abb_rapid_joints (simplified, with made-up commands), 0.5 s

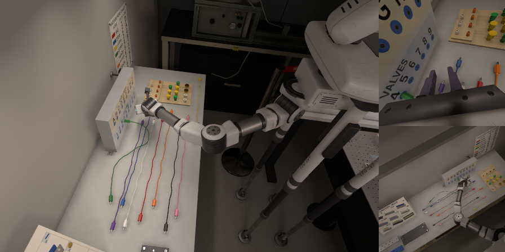R joints -37 84 101 78 73 37 30, 908 -162 891, 35 -61 -71, -87 -49 0, 29. Torso joints 688. Base. Camera 645 717 1760, 0 -67 -74, -99 -9 9
MoveAbsJ [-36.8,84.0,100.5,78.4,73.2,37.1,29.7], v10, fine, tool0;
g_MoveTo 28.5;
Set_torso [688.5];
Set_base [0.0,0.0,0.0];

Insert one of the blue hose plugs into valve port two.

MoveAbsJ [-28.8,77.2,91.5,63.9,62.5,55.9,61.3], v150, fine, tool0;
Set_base [0.2,0.0,0.0];
